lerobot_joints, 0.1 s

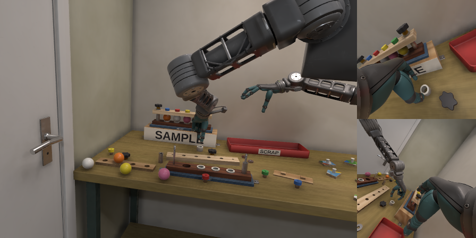R joints -44 31 25 139 83 -44 -47, 355 -263 1097, 38 32 -87, 67 55 50, 96, tips 15 -12 123, 21 106 124, 4 106 125, -13 107 122. L joints 58 19 -94 85 34 -45 46, 513 -61 925, 0 0 -100, -77 64 0, 26, tips 15 -18 124, 15 -75 125, 6 -43 74, -10 -40 66. Torso joints 526. Base. Camera -126 874 1263, 63 -75 -22, -76 -65 6
{"right_j1.pos": -44.2, "right_j2.pos": 31.2, "right_j3.pos": 25.2, "right_j4.pos": 138.7, "right_j5.pos": 82.9, "right_j6.pos": -44.1, "right_j7.pos": -46.6, "right_grip.pos": 100, "right_thumb_x.pos": 14.9, "right_thumb_y.pos": -12.0, "right_thumb_z.pos": 123.1, "right_index_x.pos": 21.1, "right_index_y.pos": 105.7, "right_index_z.pos": 124.2, "right_middle_x.pos": 3.9, "right_middle_y.pos": 106.3, "right_middle_z.pos": 125.3, "right_ring_x.pos": -12.5, "right_ring_y.pos": 106.7, "right_ring_z.pos": 121.6, "left_j1.pos": 58.3, "left_j2.pos": 18.9, "left_j3.pos": -94.0, "left_j4.pos": 84.8, "left_j5.pos": 33.8, "left_j6.pos": -44.8, "left_j7.pos": 45.6, "left_grip.pos": 27, "left_thumb_x.pos": 14.7, "left_thumb_y.pos": -18.3, "left_thumb_z.pos": 124.3, "left_index_x.pos": 14.9, "left_index_y.pos": -75.0, "left_index_z.pos": 125.2, "left_middle_x.pos": 6.5, "left_middle_y.pos": -43.3, "left_middle_z.pos": 73.9, "left_ring_x.pos": -9.9, "left_ring_y.pos": -40.3, "left_ring_z.pos": 66.2, "t1.pos": 526.1, "forward.pos": 0.0, "left.pos": 0.0, "turn_left.pos": 0.0}

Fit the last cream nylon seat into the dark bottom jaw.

{"right_j1.pos": -44.2, "right_j2.pos": 31.2, "right_j3.pos": 25.3, "right_j4.pos": 138.7, "right_j5.pos": 82.9, "right_j6.pos": -44.1, "right_j7.pos": -46.6, "right_grip.pos": 100, "right_thumb_x.pos": 14.9, "right_thumb_y.pos": -12.0, "right_thumb_z.pos": 123.1, "right_index_x.pos": 21.1, "right_index_y.pos": 105.6, "right_index_z.pos": 124.3, "right_middle_x.pos": 3.9, "right_middle_y.pos": 106.3, "right_middle_z.pos": 125.3, "right_ring_x.pos": -12.6, "right_ring_y.pos": 106.7, "right_ring_z.pos": 121.6, "left_j1.pos": 58.0, "left_j2.pos": 18.6, "left_j3.pos": -94.1, "left_j4.pos": 84.3, "left_j5.pos": 33.5, "left_j6.pos": -44.7, "left_j7.pos": 45.7, "left_grip.pos": 26, "left_thumb_x.pos": 14.6, "left_thumb_y.pos": -18.4, "left_thumb_z.pos": 124.3, "left_index_x.pos": 14.8, "left_index_y.pos": -75.2, "left_index_z.pos": 125.2, "left_middle_x.pos": 5.7, "left_middle_y.pos": -43.2, "left_middle_z.pos": 73.2, "left_ring_x.pos": -9.9, "left_ring_y.pos": -40.6, "left_ring_z.pos": 66.0, "t1.pos": 526.0, "forward.pos": -0.1, "left.pos": -0.1, "turn_left.pos": 0.0}
